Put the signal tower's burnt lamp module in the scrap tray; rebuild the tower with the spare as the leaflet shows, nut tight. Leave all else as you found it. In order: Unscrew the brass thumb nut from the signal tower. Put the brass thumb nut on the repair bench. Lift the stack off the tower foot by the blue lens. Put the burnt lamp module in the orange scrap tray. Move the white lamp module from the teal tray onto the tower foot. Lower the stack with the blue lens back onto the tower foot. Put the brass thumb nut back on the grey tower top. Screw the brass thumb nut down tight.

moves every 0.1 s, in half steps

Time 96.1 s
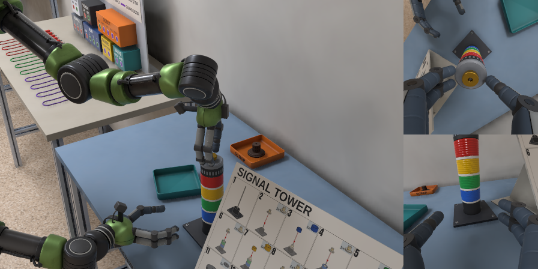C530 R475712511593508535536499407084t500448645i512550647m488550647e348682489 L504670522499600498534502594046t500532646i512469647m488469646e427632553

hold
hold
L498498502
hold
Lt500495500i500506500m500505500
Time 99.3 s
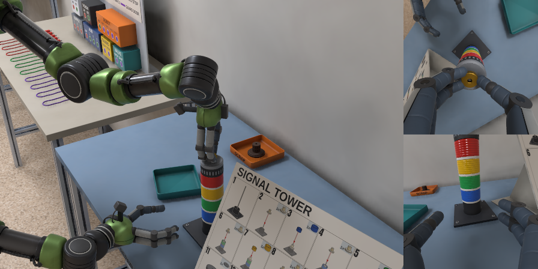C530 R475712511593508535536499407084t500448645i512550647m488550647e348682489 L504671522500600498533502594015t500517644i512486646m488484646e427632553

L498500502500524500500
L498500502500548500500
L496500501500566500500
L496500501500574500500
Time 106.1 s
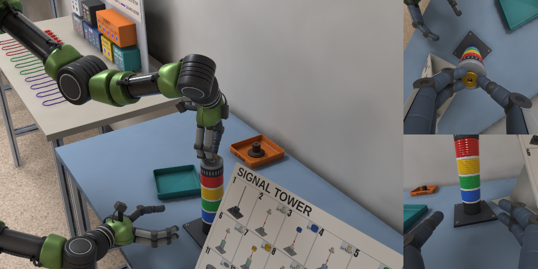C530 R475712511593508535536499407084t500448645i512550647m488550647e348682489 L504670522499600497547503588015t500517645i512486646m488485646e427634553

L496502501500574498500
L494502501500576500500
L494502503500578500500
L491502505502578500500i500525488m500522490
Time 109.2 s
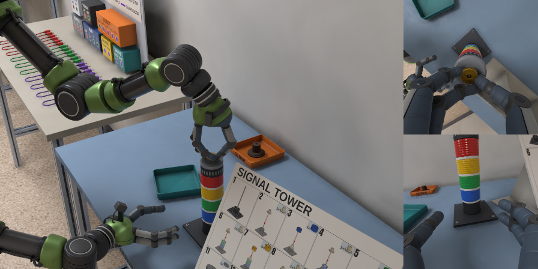C530 R475712511593508535536499407084t500448645i512550647m488550647e347682489 L505671520497600500596502474005t500515644i512480647m488506638e420650563

L489500519t500501500i500499500m500499500
Lt500501499i500497500m500496500
Lt500501499i500495500m500494501
L496498514t500505500i500492500m500482505
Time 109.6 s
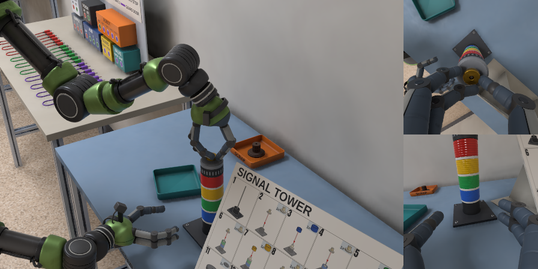C530 R475712510593508535536499407084t500448645i512550647m488550647e347682489 L504670521498600501596502474013t500521644i512477647m488505636e419651564

L496490512t500516500i500486499m500462509
L497478508t500523500i500485500m500449509
L497454504498494500500t500517501i500490500m500449507
L496432503496486499500t500506501i500495500m500473502
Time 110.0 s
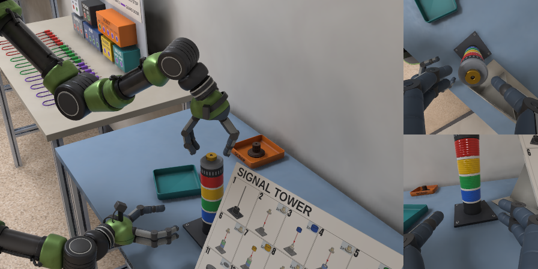C530 R475712511593508535536499407084t500448645i512550647m488550647e348682490 L504666522498600500597502475066t500542645i512463647m488455646e420650564

L479420509494480499500t500499501m500499501
L455426520494478499500t500497500m500510501
L425442536494478499500
L401460547496480499500t500499500m500505500
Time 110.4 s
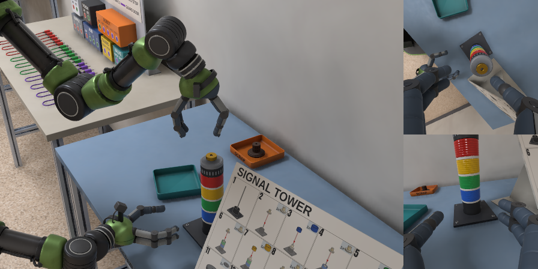C530 R475712511593508535536499407084t500448645i512550647m488550647e348682489 L496654526499600496599500487061t500539645i512462647m488460647e420650563

L394472551496484499500
L399480547498488500500
L423484536498490500500
L444490525
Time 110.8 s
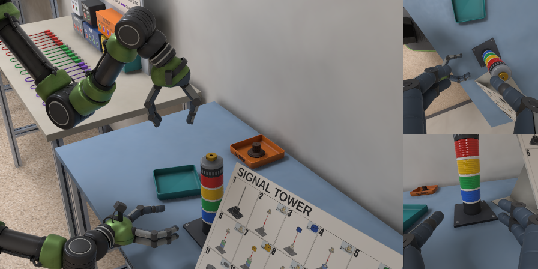C530 R475712511593508535536499407084t500448645i512550647m488550647e348682489 L482651532501600494600499494060t500539646i512462647m488461647e412658566

L470494514500496502500
hold
L494498503
hold
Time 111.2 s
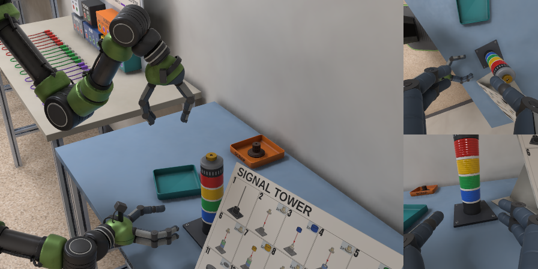C530 R475712511593508535536499407084t500448645i512550647m488550647e348682489 L479651534500600494600500496060t500539646i512462647m488461647e411659567

hold
hold
hold
hold
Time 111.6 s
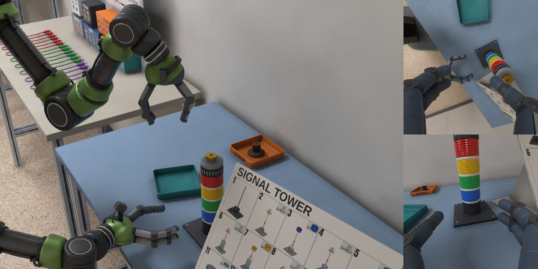C530 R475712511593508535536499407084t500448645i512550647m488550647e348682489 L479651534500600494600500496060t500539646i512462647m488461647e411659567

hold
hold
hold
hold
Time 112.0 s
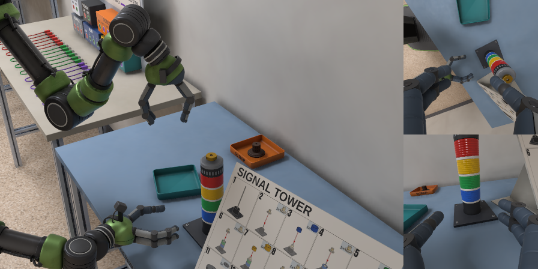C530 R475712511593508535536499407084t500448645i512550647m488550647e348682489 L479651534500600494600500496060t500539646i512462647m488461647e411659567

done
